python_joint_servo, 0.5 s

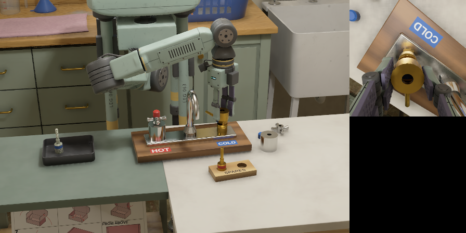R joints 31 108 -62 112 -62 107 -131, 566 192 103, 1 0 -100, 65 -76 0, 39. Torso joints 521. Camera 2087 -123 838, -89 10 -44, 12 99 -2
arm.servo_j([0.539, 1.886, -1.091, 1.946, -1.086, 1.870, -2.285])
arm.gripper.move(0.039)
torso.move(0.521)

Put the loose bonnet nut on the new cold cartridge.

arm.servo_j([0.541, 1.856, -1.125, 1.979, -1.120, 1.841, -2.280])
arm.gripper.move(0.029)
torso.move(0.520)
